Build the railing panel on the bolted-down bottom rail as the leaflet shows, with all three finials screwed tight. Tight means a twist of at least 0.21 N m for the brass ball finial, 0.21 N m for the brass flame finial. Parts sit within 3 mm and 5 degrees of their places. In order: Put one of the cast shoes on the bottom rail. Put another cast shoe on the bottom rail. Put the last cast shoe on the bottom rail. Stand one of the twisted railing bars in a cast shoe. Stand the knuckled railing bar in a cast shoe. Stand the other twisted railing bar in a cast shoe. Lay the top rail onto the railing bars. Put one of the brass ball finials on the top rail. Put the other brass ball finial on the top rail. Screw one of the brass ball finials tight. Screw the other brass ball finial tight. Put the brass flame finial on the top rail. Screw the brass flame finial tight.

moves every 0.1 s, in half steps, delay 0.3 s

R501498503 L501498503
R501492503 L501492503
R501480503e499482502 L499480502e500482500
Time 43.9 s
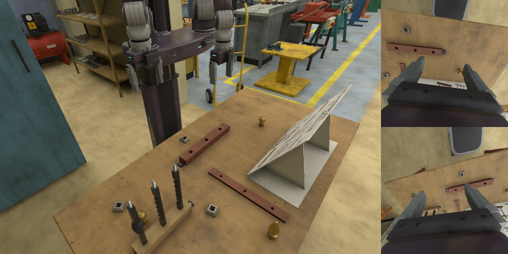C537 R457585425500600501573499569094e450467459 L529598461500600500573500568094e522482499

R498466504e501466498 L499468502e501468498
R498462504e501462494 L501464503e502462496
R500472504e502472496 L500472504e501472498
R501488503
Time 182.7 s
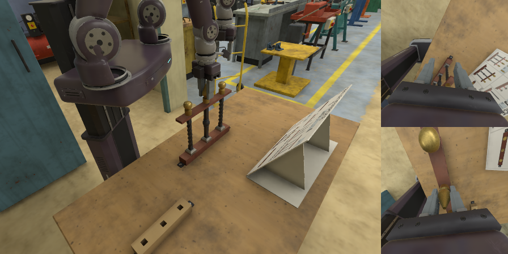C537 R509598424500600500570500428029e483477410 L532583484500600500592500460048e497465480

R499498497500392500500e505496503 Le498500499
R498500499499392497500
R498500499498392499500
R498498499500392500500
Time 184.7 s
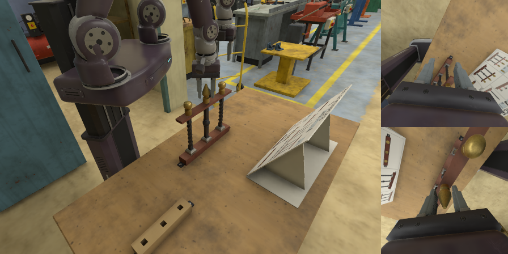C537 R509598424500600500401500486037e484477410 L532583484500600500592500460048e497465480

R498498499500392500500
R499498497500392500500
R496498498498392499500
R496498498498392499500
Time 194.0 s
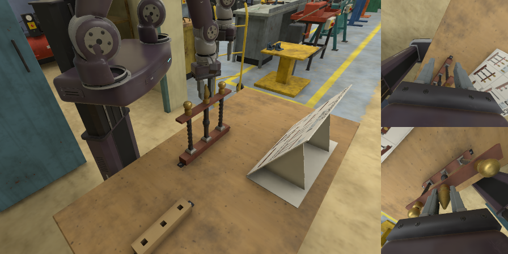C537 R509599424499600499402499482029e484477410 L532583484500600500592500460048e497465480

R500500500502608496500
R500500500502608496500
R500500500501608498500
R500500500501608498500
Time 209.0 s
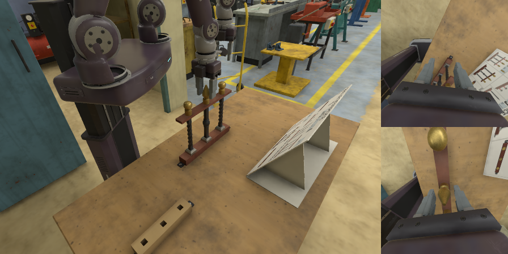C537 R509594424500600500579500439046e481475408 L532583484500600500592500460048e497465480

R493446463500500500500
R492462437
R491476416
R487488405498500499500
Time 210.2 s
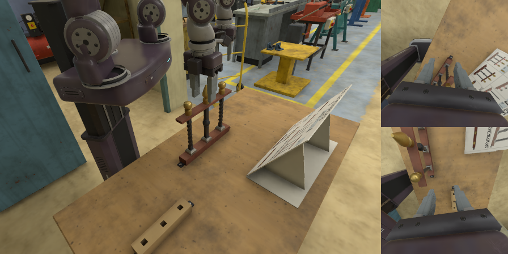C537 R504578381501600501579500439046e467462382 L532583484500600500592500460048e497465480

R487510405
R487508419
R491504438
R495502464
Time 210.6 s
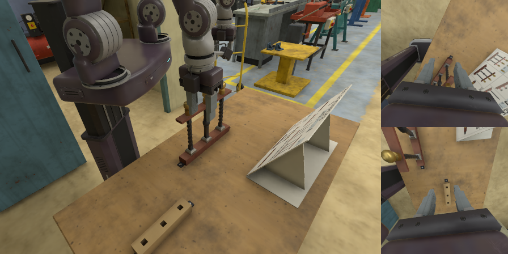C537 R502580360501600502579500438046e468463372 L532583484500600500592500460048e497465480

hold
R498500499497500501500
hold
hold
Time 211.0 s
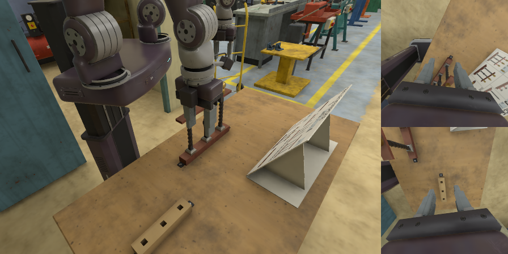C537 R501581352501600501579500439046e468464368 L532583484500600500592500460048e497465480

hold
hold
hold
hold
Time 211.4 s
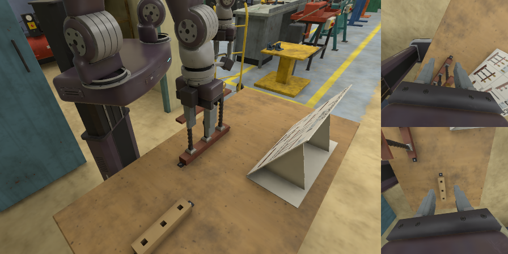C537 R501581352500600500579500439046e469464368 L532583484500600500592500460048e497465480

hold
hold
hold
hold
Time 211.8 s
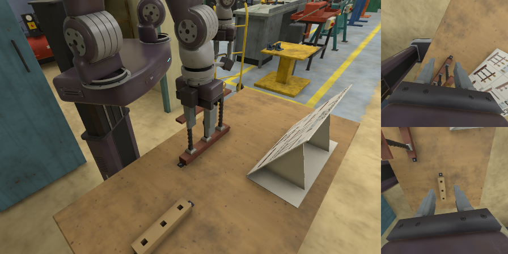C537 R501581352500600500579500439046e469464368 L532583484500600500592500460048e497465480

hold
hold
hold
hold
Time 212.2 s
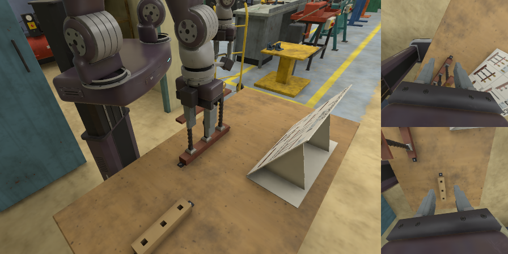C537 R501581352500600500579500439046e469464368 L532583484500600500592500460048e497465480

done
